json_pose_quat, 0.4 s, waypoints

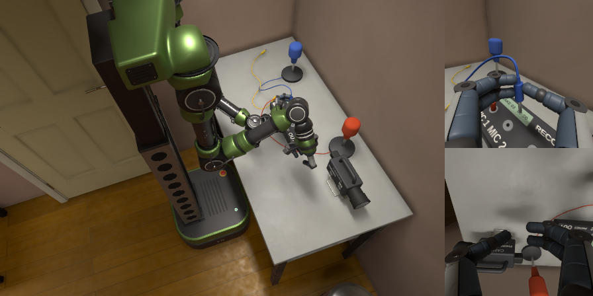R 396 -321 1069, 0 0 -100, -17 99 0, 22, tips 0 -20 130, 12 19 130, -12 19 130. L 505 -1 1023, 76 65 -9, 65 -76 1, 7, tips 0 13 128, 12 -11 130, -12 -12 131. Base. Camera 26 -808 2134, 8 51 -85, 95 -30 -9
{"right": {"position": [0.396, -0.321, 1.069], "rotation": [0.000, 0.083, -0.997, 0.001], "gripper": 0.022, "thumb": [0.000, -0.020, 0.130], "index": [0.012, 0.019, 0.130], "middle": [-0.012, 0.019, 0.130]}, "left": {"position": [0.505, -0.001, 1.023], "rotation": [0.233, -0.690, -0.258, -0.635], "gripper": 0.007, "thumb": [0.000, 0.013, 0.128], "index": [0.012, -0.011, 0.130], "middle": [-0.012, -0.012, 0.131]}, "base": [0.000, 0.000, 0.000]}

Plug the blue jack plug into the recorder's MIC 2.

{"right": {"gripper": 0.021, "index": [0.012, 0.019, 0.131]}, "left": {"position": [0.501, 0.012, 0.977], "rotation": [0.262, -0.688, -0.161, -0.657], "gripper": 0.000, "thumb": [0.000, 0.005, 0.124], "index": [0.012, -0.004, 0.127], "middle": [-0.012, -0.004, 0.127]}}
